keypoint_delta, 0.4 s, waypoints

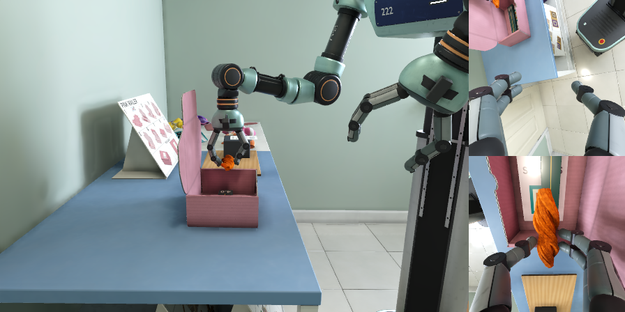R -18 257 979, 1 100 0, -100 0 0, 33, tips 0 -24 145, 12 26 146, -12 26 146. L 231 118 528, -36 85 39, 84 47 -26, 79, tips 0 48 145, 12 -48 146, -12 -48 146. Base. Camera 373, 0 24 97, 100 0 0

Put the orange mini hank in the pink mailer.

R488502431486500498515500502t500513496i500490498m500489497 L500500499504503499496499501t500500500i500500500m500500500 B500500500
